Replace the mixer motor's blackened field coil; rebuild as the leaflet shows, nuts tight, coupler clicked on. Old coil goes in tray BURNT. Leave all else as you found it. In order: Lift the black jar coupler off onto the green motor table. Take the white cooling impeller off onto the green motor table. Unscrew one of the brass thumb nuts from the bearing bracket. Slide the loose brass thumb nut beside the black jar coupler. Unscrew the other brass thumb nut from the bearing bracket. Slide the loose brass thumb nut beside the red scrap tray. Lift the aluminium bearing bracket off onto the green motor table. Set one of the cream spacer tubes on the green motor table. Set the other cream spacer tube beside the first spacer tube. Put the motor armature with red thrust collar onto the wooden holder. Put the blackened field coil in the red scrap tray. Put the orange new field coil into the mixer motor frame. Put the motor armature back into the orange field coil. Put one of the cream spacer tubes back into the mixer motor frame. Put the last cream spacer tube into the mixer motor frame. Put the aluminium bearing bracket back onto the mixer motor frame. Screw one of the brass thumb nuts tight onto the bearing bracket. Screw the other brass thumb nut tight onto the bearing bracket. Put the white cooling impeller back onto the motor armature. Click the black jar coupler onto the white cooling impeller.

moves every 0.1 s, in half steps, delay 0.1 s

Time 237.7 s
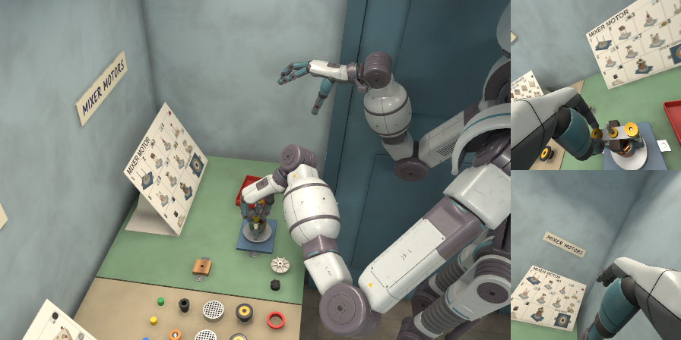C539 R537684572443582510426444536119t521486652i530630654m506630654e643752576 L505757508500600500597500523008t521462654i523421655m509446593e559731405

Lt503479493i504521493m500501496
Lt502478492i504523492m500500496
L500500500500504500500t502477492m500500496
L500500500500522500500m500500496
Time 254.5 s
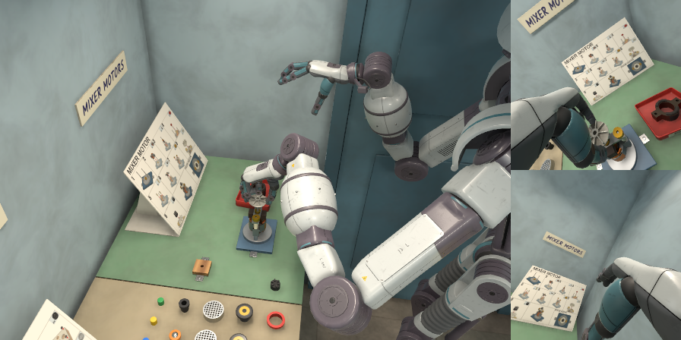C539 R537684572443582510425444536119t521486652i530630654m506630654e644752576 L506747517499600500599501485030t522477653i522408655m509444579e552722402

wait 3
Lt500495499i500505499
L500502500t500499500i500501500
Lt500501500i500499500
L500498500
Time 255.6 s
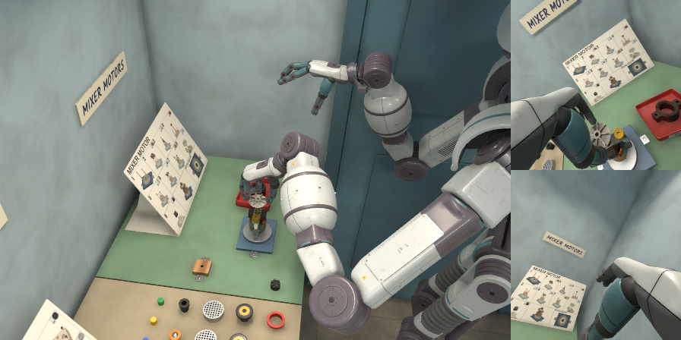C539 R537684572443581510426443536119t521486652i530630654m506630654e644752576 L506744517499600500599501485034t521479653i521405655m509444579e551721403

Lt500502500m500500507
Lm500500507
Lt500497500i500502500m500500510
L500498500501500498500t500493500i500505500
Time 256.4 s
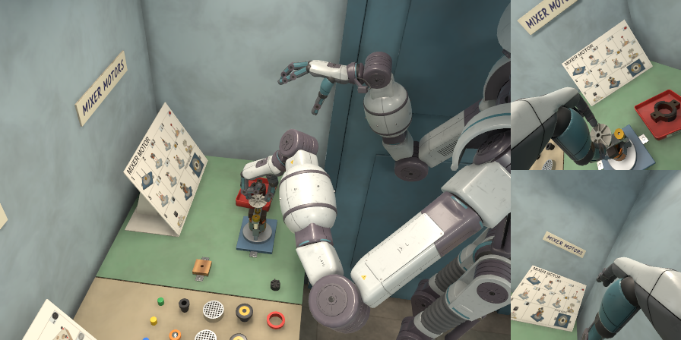C539 R537684572443582510425444536119t521486652i530630654m506630654e644752576 L506743517502600500599498484020t521470653i522413655m509445593e551721403

Lt500499500i500502500m499500500
Lt500500499i500501500
Lt500496499i500503499m500500499
Lt500499500i500502500m500500501
Lt500498500i500502500m501500500
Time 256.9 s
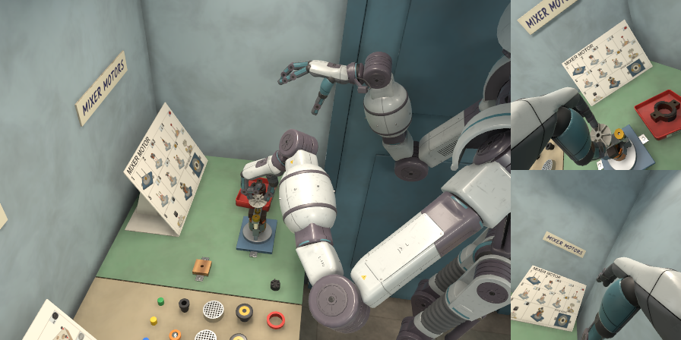C539 R537684572443582510425444536119t521486652i530630654m506630654e644752576 L506743517502600500599498484016t522467652i523416654m508445592e551721403

Lt500496499i500504499m500500498
L500504500t500501500i500499500m500500501
L500510500t500500501i500500501m500500501
L500512500t500497500i500503500m500500499
L500512500t500494499i501506499m500501496
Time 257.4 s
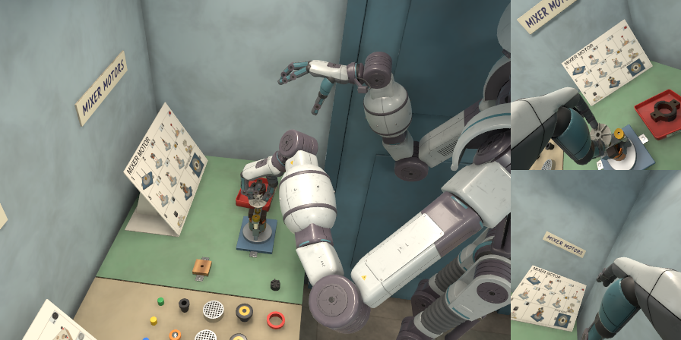C539 R537684572443582510426444536119t521486652i530630654m506630654e644752576 L506744517502600500599499484015t522467653i523417655m509446593e551721403

L500514500t500494499i501506499
L498516499t500496499i500504499m500500496
L498518499m500500496
L501520498t500498500i500502500m500500496
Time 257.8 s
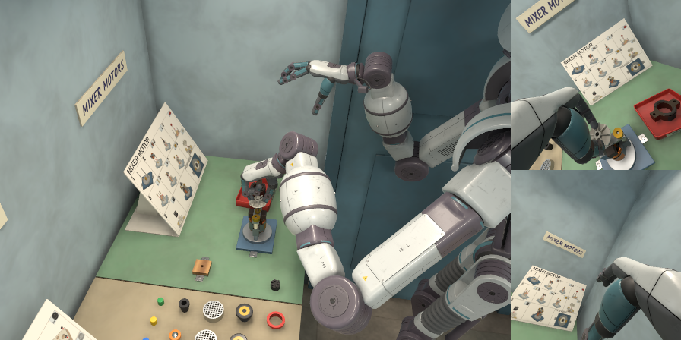C539 R537684572443582510426444536119t521486652i530630654m506630654e644752576 L506746517501600500599499484013t521466653i523418654m509446587e552721402

L501520498t500498500m500499497
L501518498t500499500i500501500m500499500
L500518500m500500502
L500520500t501500500i500500499m500500503
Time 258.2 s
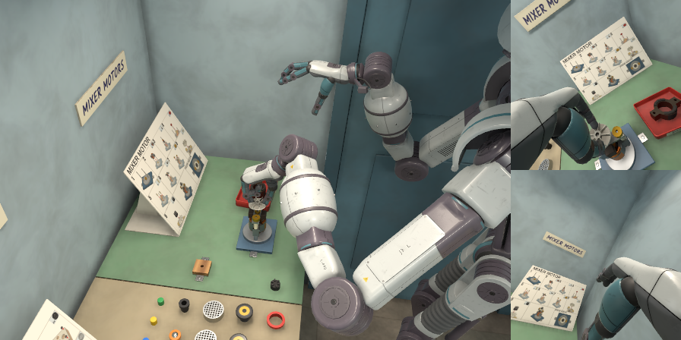C539 R537684572443582510425444536119t521486652i530630654m506630654e644752576 L506748517501600500599499484014t521466653i523418655m509445585e552722402

L500522500i500499500m500500503e501500498
L501522498m500500503
L499520498t500497500i500503500
L499520498t500494499i501507499m500500499
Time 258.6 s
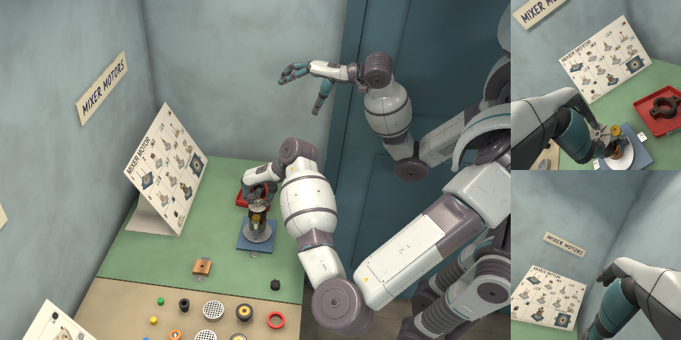C539 R537684572443582510425444536119t521486652i530630654m506630654e644752576 L506750517501600501599499484014t522466653i523417654m509446588e553722401

L500520500t500493499m500500496
L500520500t500495499i501506499
L500518500t500497500i500504500m500500496
L500522500i500502500
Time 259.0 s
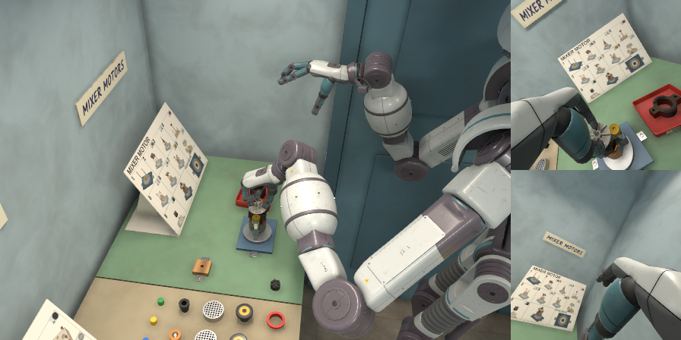C539 R537684571443581510426443536119t521486652i530630654m506630654e644752576 L506752517501600501599499484013t521465653i523419654m509446585e553723401

L498502499t500498500m500500499
Li500501500m500500502
Lt500499500i500501500
L500502500m500500502
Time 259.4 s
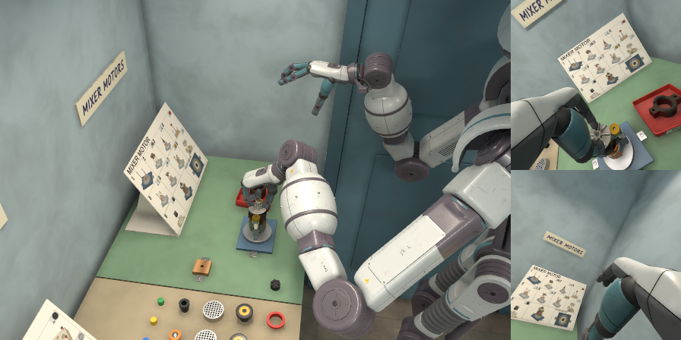C539 R537684572443582510425444536119t521486652i530630654m506630654e643752576 L506752517501600500599499484013t521466653i523419655m509446584e553723401

hold
hold
L500478500t501499499m500500502
L502460494t501502500i500498500m500500503
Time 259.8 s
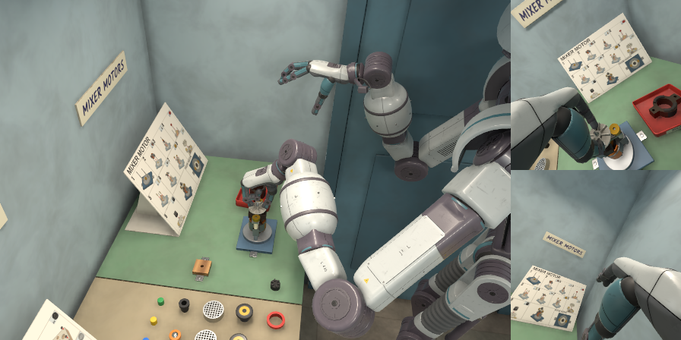C539 R537684572443581510426443536119t521486652i530630654m506630654e643752576 L506751517502600500599498484013t521466653i523418655m509446586e553723402

L508468467t500507500i499494500m500500506
L519504435t500508500i499492500m499500506
L523528413t500506500m500500503
L525536407m500500502e540464399
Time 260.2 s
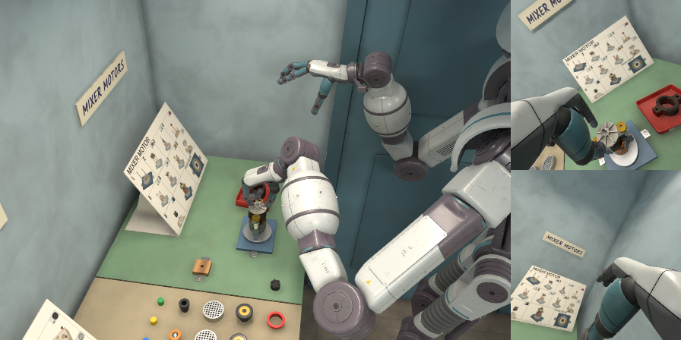C539 R537684572443582510425444536119t521486652i530630654m506630654e643752576 L508748509501600500599499484022t521472653i522412655m509446592e556719390

L524544409e541454397
L524548411499500502500e544448400
L523552413e544444407
L523552413e542436412
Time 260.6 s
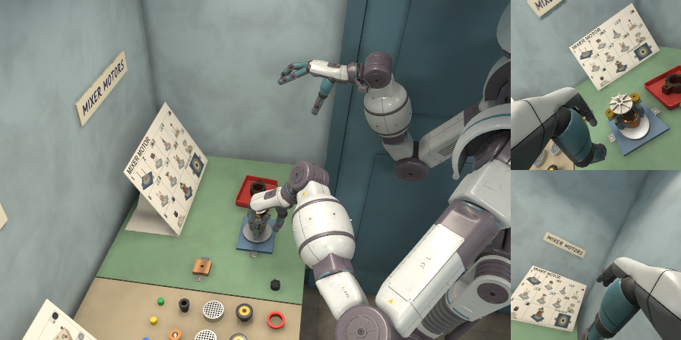C539 R537684572443581510425444535119t521486652i530630654m506630654e643752576 L513757490500600500599500484025t521473653i522410655m509446593e565708370

L523556413e537430423
L522558417
L521562427
L518562439
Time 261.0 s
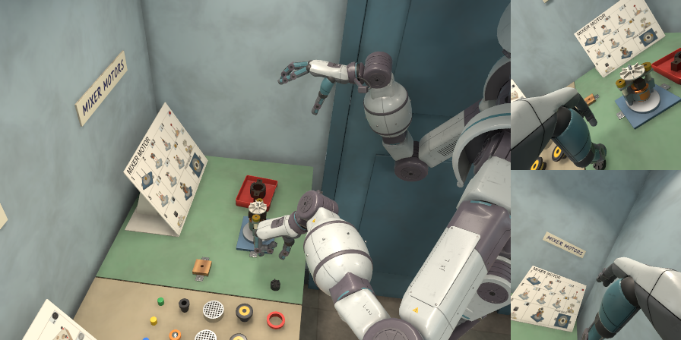C539 R537684571443581510426443535119t521486652i530630654m506630654e644752576 L518768473500600500599500484025t521473653i522410655m509446593e572695355

L510554457
L505542474
L503524490
L501508498499500502500
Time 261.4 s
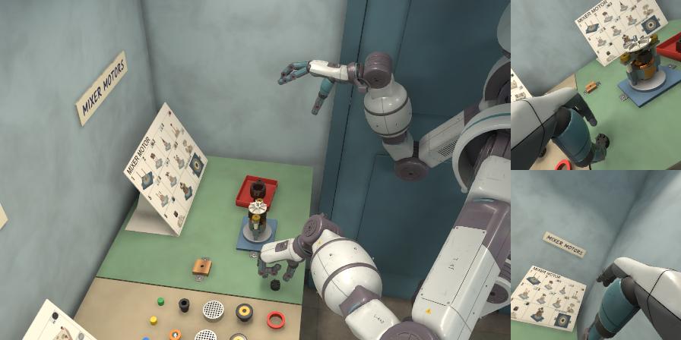C539 R537684572443581510426444536119t521486652i530630654m506630654e643752576 L520778465501600500599499484025t521473653i522410655m509446593e574692352

hold
L500500500
L502504501t500498500i500502500
L502514499t500496500i500503500m500500499
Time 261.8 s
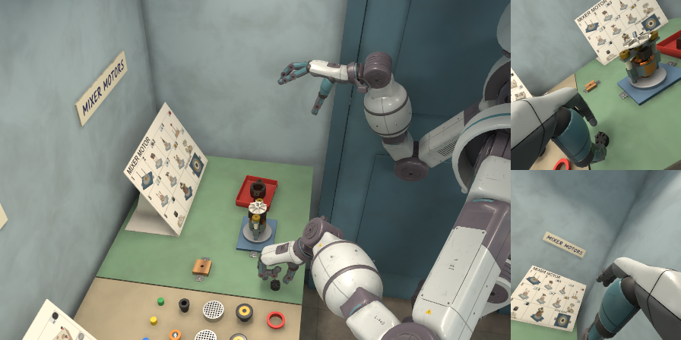C539 R537684572443581510426444536119t521486652i530630654m506630654e643752576 L520778465500600500599500484025t521473653i522410655m509446593e575692352

L503526497t500499500i500501500
L503530497i500501500
L501528498t500501500
L500516500m500500501
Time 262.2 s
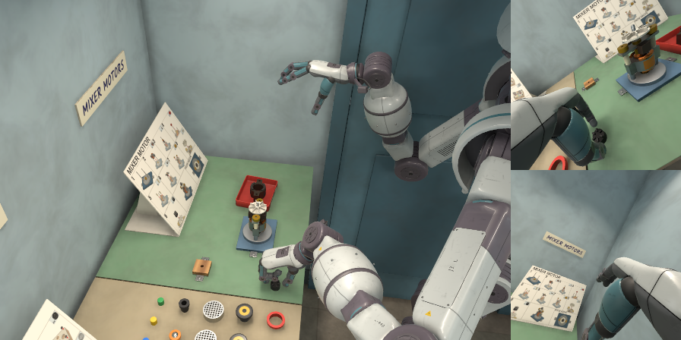C539 R537684572443582510425444536119t521486652i530630654m506630654e643752576 L521783465500600500599500484022t522472653i522412655m509446592e576695353

L500506500
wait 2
L500502500t500497500i501504500
L502502501t500496500i501505500
Lt500496500i501505500
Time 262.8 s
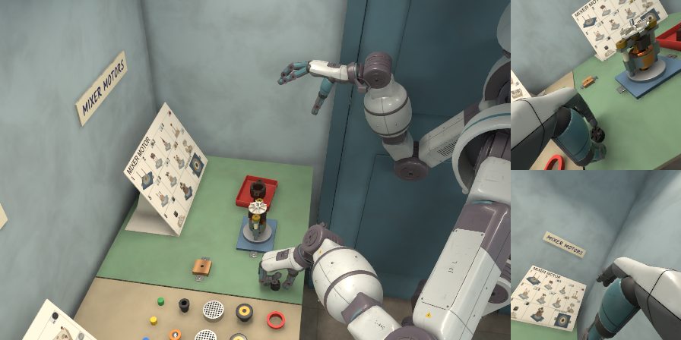C539 R537684572443582510426444536119t521486652i530630654m506630654e643752576 L521785465500600500599500484020t522470653i523414655m509446593e576696353

Lt500496500i500505500
Lt500497500i500505500
Lt499496500i500505500
Lt500498499i501503499m500499499
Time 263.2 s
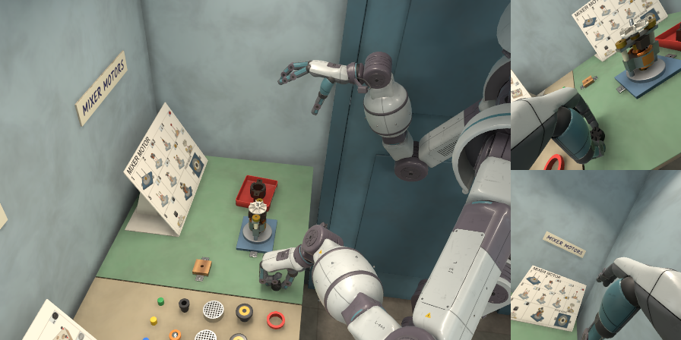C539 R537684572443582510425444536119t521486652i530630654m506630654e643752576 L521785465500600500599500484014t522467653i523419655m509446593e576696353

L500502500t500493499i501507498m500500497
Lt502489497i502512496m500501496
Lt501488497m500500496
L500496500t502487497i502512497m500500496
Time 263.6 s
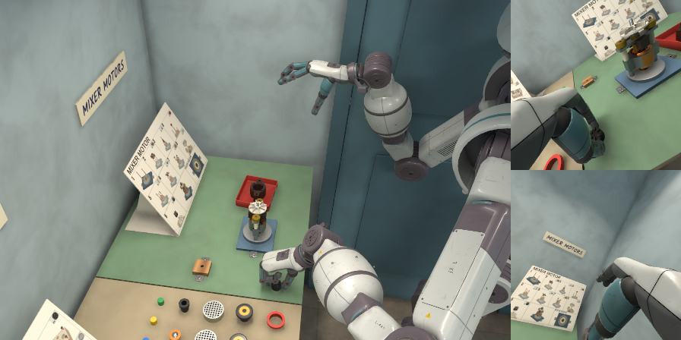C539 R537684572443582510425444536119t521486652i530630654m506630654e644752576 L521785465500600500599500484012t521466653i524421654m509446590e576696353

L500488500m500500496
L498470506m500500496
L496446515m500500496
L490428535e477496514
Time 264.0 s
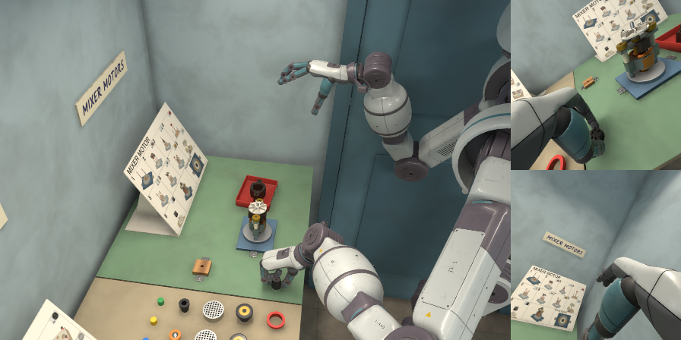C539 R537684571443582510425444536119t521486652i530630654m506630654e643752576 L521781465500600500599500484012t521466653i524421655m509446585e575694353

L484420554m500500496
L479422571
L476426581
L477434585m500499498
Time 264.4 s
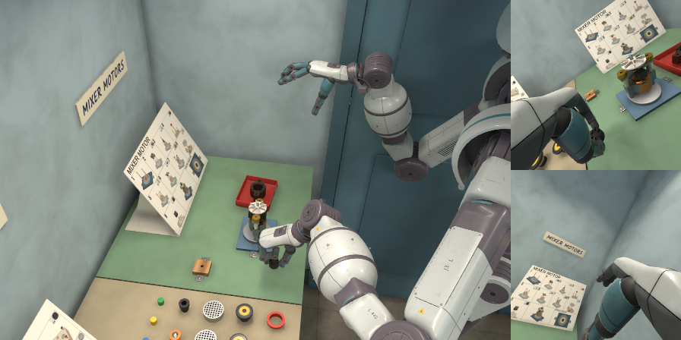C539 R537684572443581510426443536119t521486652i530630654m506630654e643752576 L517765477500600500599500484012t521466653i524421655m509446581e569701361

L477438587501498498500
L476442591
L472446594500500500500e451552604
L472452594e450542606
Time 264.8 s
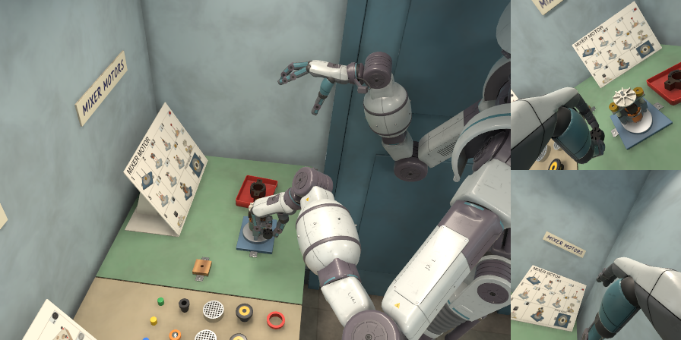C539 R537684571443582510426444536119t521486652i530630654m506630654e643752576 L512752495501600501599499485012t521466653i524421655m509445579e560715380

L474454595e452532607
L480468584
L480478567
L488496542
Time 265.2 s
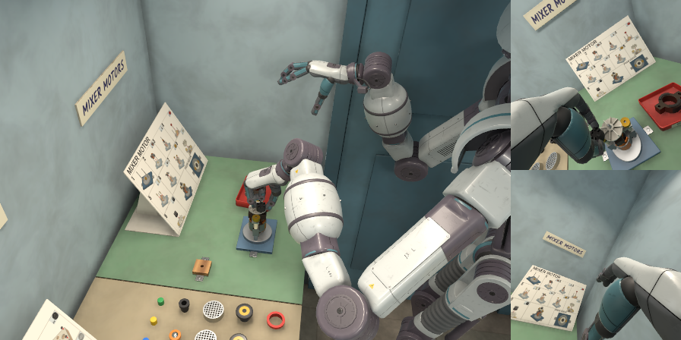C539 R537684572443582510426444536119t521486652i530630654m506630654e643752576 L507744513500600500599500484012t521466653i524421655m509445579e552720400

L495508517
L499512502
hold
hold
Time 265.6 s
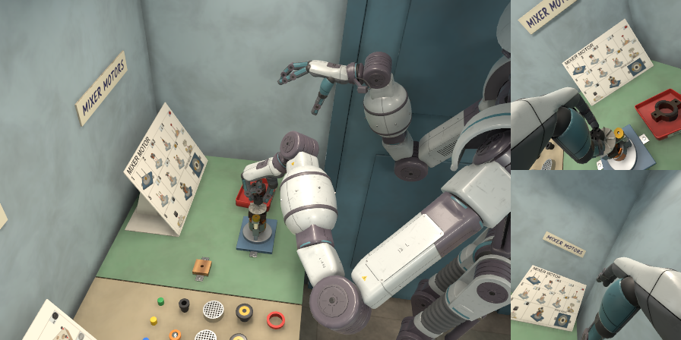C539 R537684571443582510425444536119t521486652i530630654m506630654e643752576 L506745517500600500599500484012t521466653i524421655m509445579e552722402

hold
hold
hold
hold
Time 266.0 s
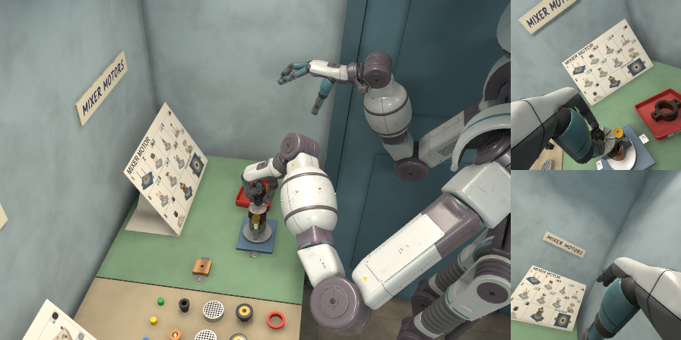C539 R537684572443582510425444536119t521486652i530630654m506630654e643752576 L506745517500600500599500484012t521466653i524421655m509445579e552721402

Lt503487497i501511497m500499500
hold
hold
L499500502498500499500
L497502503497498497500
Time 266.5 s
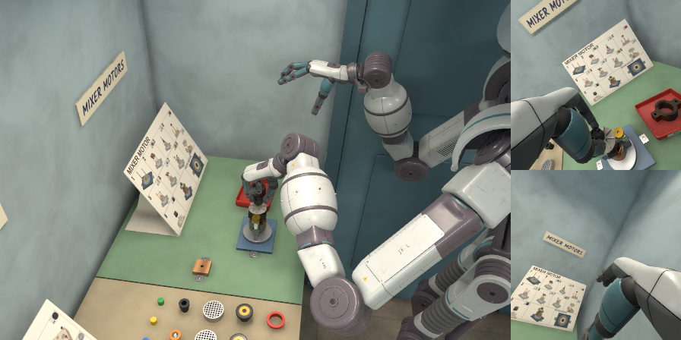C539 R537684572443582510425444536119t521486652i530630654m506630654e643752576 L506745517500600500599500484013t523466653i523421654m509444579e552721402

L496504505495498496500
L499508504497500497500
L499512502
L500514500
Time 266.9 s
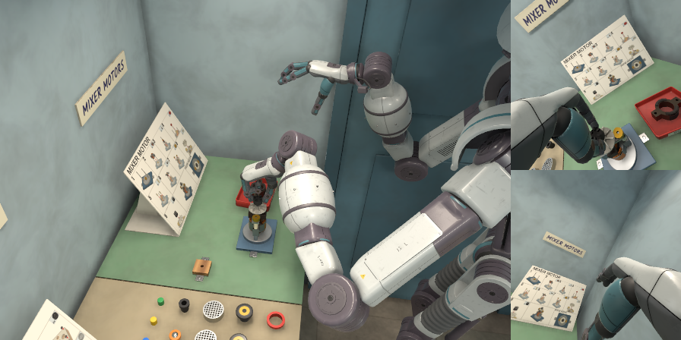C539 R537684572443582510425444536119t521486652i530630654m506630654e643752576 L506746518502600498599498485013t523466653i523421654m509444579e551722404

L500512500
L500510500
L500508500
L500506500
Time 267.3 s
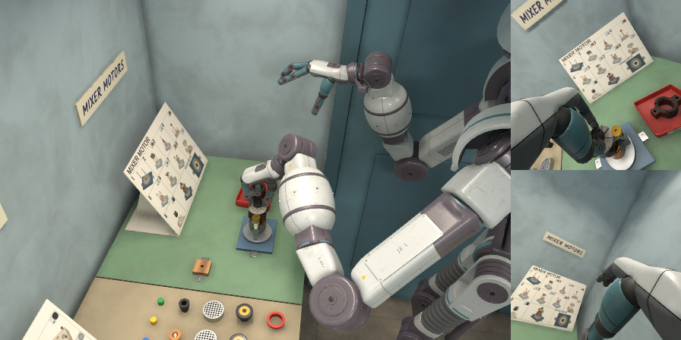C539 R537684571443582510425444536119t521486652i530630654m506630654e643752576 L506749517502600498599497485013t523466653i523421654m509444579e552723404

hold
hold
L500500500t501489497
Lt500495499i500505499
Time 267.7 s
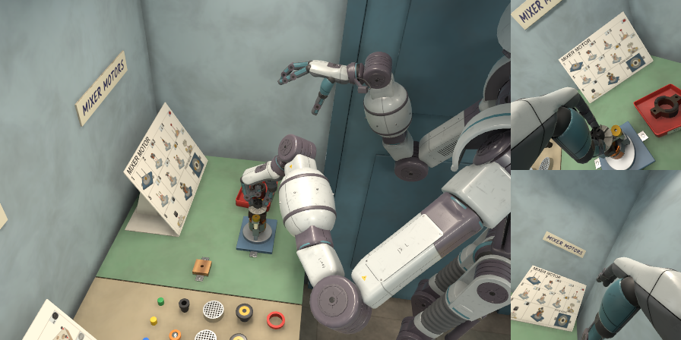C539 R537684572443582510425444536119t521486652i530630654m506630654e644752576 L506749517502600498599498485013t523465653i523421654m509444579e552723404

Lt500501500i500499500
hold
L500500500t500501500
L500496500i500499500
L500482500t501502500i500498500
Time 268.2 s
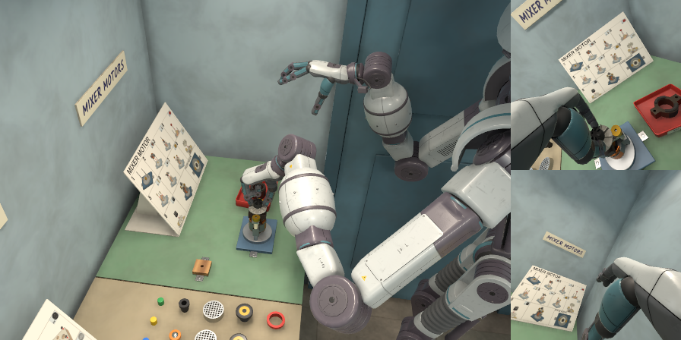C539 R537684572443582510425444536119t521486652i530630654m506630654e644752576 L506749517502600498599498485016t522467653i523419655m509444579e552723404

L498468501502500501500t500504500i499496500
L487464502
L474472503502500501500t499501500i499497500m500501506
L465488504t499500500i500498500m500500507
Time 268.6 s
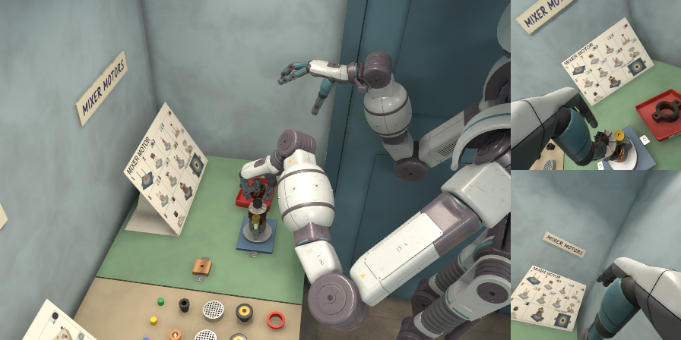C539 R537684572443581510426443536119t521486652i530630654m506630654e643752576 L503743518502600499599498485021t522471653i522415655m509444580e550721405

L465502504501500502500m500500507
L476514503m500499505
L491518502m500500503e502500494
L500520500m499500503
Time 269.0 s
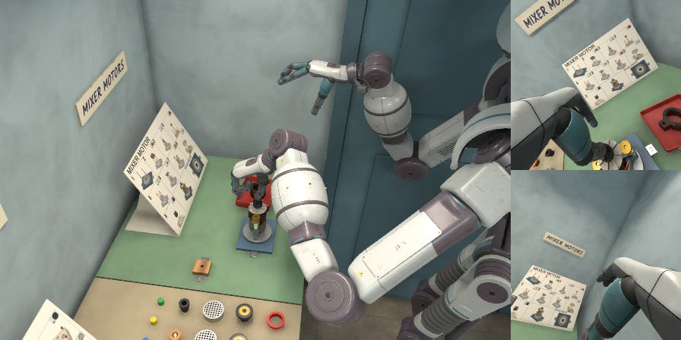C539 R537684572443581510426444536119t521486652i530630654m506630654e643752576 L498744519501600500599499485022t522471653i523414655m509444588e549721406

L501528498
L499534498m500500502
L499538498499500502500m500500502
L499540498t498501501
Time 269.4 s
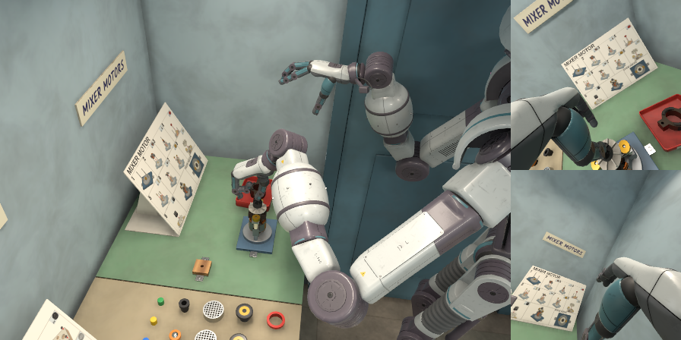C539 R538684571443581510426443536119t521486652i530630654m506630654e644752575 L499744519502600501599498485020t523469652i523413655m509445591e550721406

Lm500501501
Lt498502502m500501501
Lt498503502m500501501
L496536499t497504502
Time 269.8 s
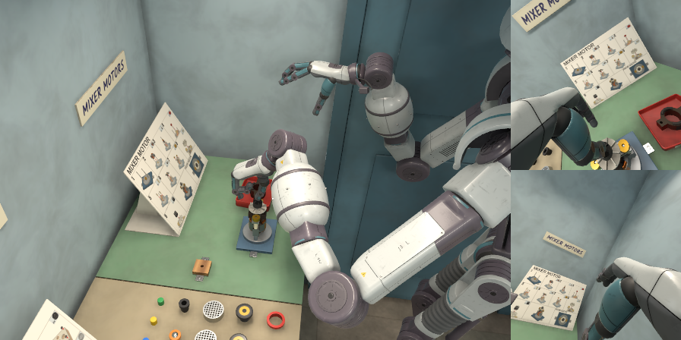C539 R538684571443582510425444536119t521486652i530630654m506630654e644753575 L499744519503600501599497485019t522468653i523413655m508446592e550721406

L496524499
L499510498t497505502
L506498495
L518488495
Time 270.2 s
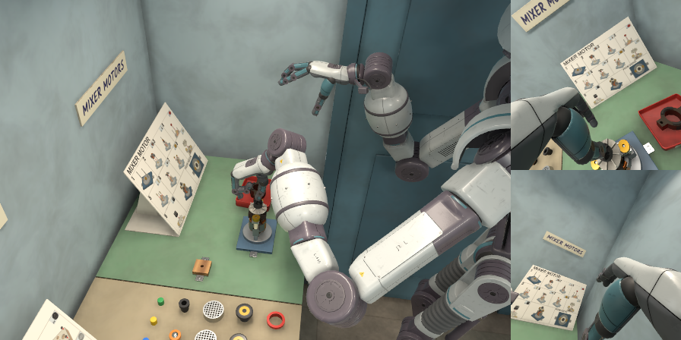C539 R537685572443582510425444536119t521486652i530630654m506630654e643753576 L499744519503600500599497485020t521470654i523413655m508446592e549721406

L533488493t498504500
L542492493t500500499
L531514494t501498499
L515532498e512504489
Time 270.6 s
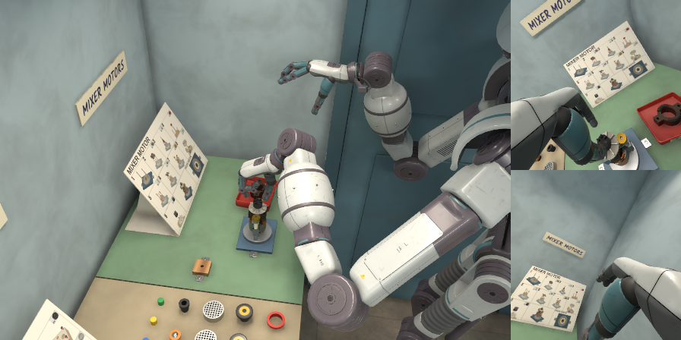C539 R537683571443581510426443535119t521486652i530630654m506630654e643752576 L506743517500600500599500485022t520472654i523413655m508446592e551722404

L504538501m500500501e509504490
L500530500
L501522498t501499500
hold
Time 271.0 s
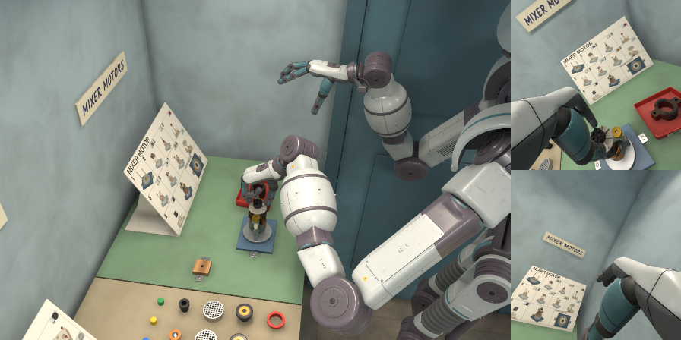C539 R537684572443582510425444536119t521486652i530630654m506630654e643752576 L506749517500600500599500485021t521471654i523413655m509446593e552722402

hold
hold
hold
hold
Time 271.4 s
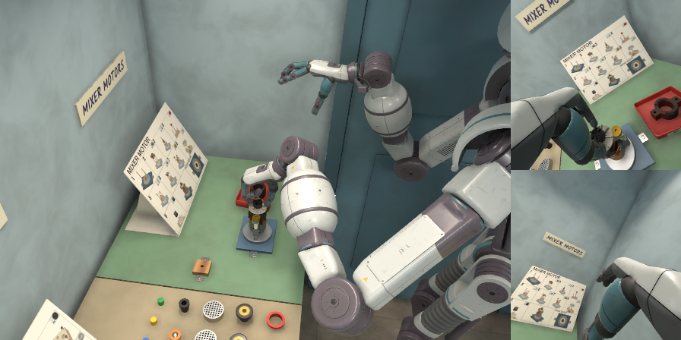C539 R537684572443581510426443535119t521486652i530630654m506630654e644752576 L506749517500600500599500485021t521471654i523413655m509446593e553722402

L500504500
hold
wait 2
L500504500t500497500i500502500
Lt500494500i500505500
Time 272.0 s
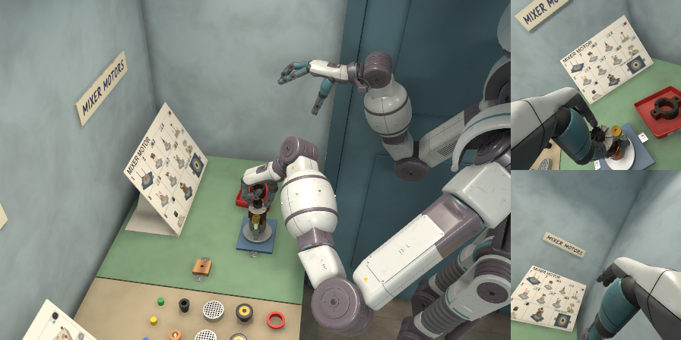C539 R537684572443581510426443535119t521486652i530630654m506630654e644752576 L506749517500600500599500485021t521471654i523413655m509446593e553722402

Lt500494500
Lt500494500i500505500
Lt500498500i501505500
Lt500496499i500504499m500500499
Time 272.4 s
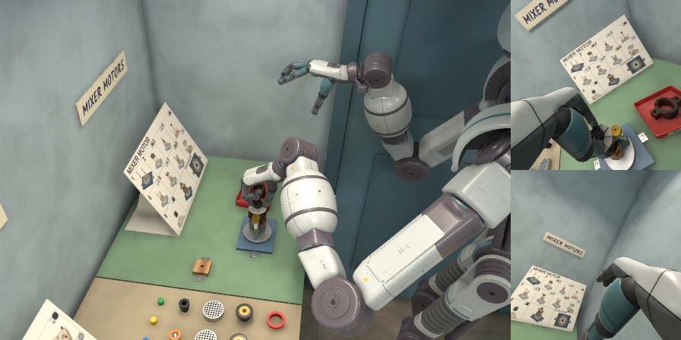C539 R537684572443581510426443535119t521486652i530630654m506630654e644752576 L506749517500600500599500485013t521465654i523418655m509446593e553723402

L500502500t501491497i501508497m500500497
Lt502485495i502513496m500501496
Lm500500496
L500498500m500500496
L500496500t501487497i502513497m500500496
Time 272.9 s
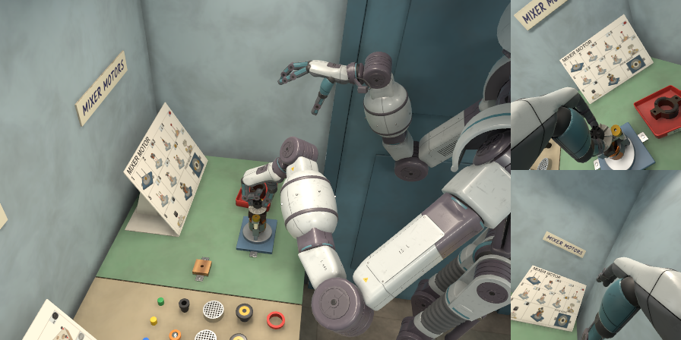C539 R537684572443582510426444536119t521486652i530630654m506630654e644752576 L506750517500600500599500485011t522463653i523419654m509446589e553723402

L500494500m500500496
Lm500500496
hold
Lm500500496
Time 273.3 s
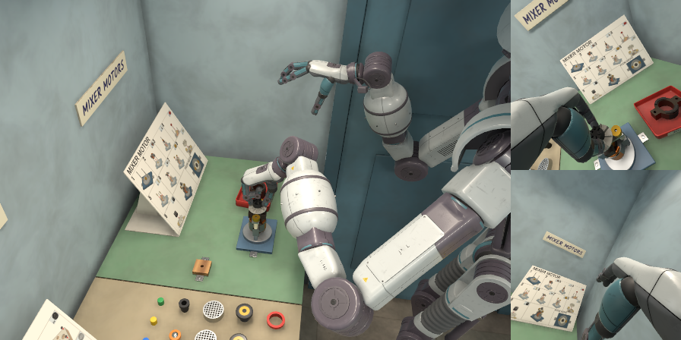C539 R537684572443582510426444536119t521486652i530630654m506630654e644752576 L506749517500600500599500485011t521464653i523419655m509446584e553723402

hold
hold
L502500501t501493498i501507498
L502502501t500500499i500501500m500500502
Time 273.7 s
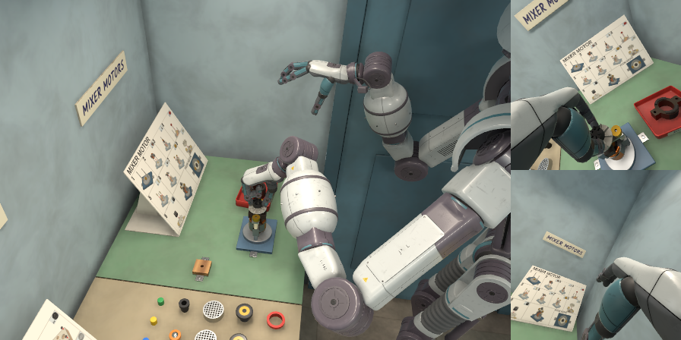C539 R537684572443581510426444535119t521486652i530630654m506630654e644752576 L506749517500600500599500485011t521464653i523419655m509446580e553723402

Lt500501500i500499500
hold
L500500500t500501500i500499500
L500498500i500499500
L500484500t500505500i499495500
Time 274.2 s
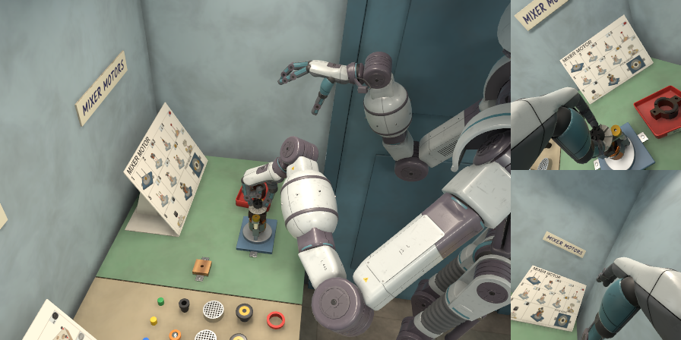C539 R537684572443582510425444536119t521486652i530630654m506630654e644752576 L506749517500600500599500485015t521467653i523417655m509446582e553723402

L500464500t500508500i499492500m500500505
L503436497t500511500i498490499m500500507
L510420488t500511500i499489500m500500508
L524416469t500511500i499489500m500500505
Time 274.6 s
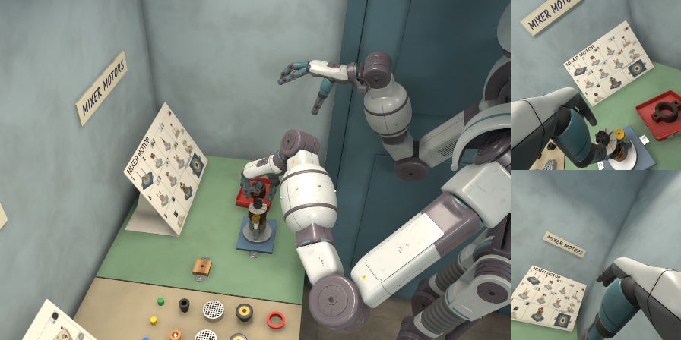C539 R537684572443582510426444536119t521486652i530630654m506630654e644752576 L507738516500600500599500485031t521477653i521406654m509446589e550720403

L538428449t500511500i500490500m500500503e493466458
L546440436m500500502e502464442
L546450436e507466442
L538464449
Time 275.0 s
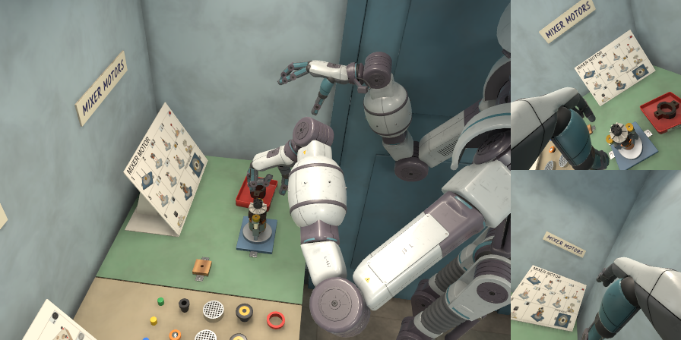C539 R537684571443581510426443535119t521486652i530630654m506630654e644752576 L515725505499600500599501485046t521488653i521396654m509446592e550713393

L527478464
L513488483
L504496495
hold
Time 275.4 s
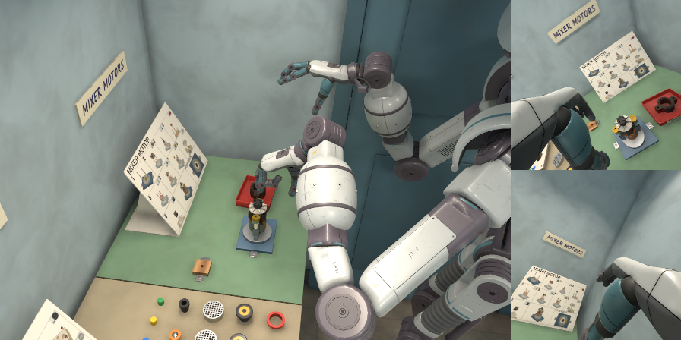C539 R537684572443582510425444536119t521486652i530630654m506630654e644752576 L519722500500600500599500485047t521488653i521396654m509446593e551711389

hold
hold
hold
L500498500
hold
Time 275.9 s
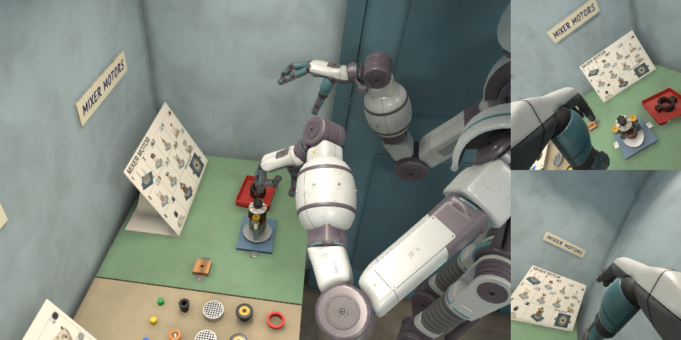C539 R537684572443582510425444536119t521486652i530630654m506630654e644752576 L519722500500600500599500485047t521488653i521396654m509446593e551711389

L500498500
hold
hold
hold
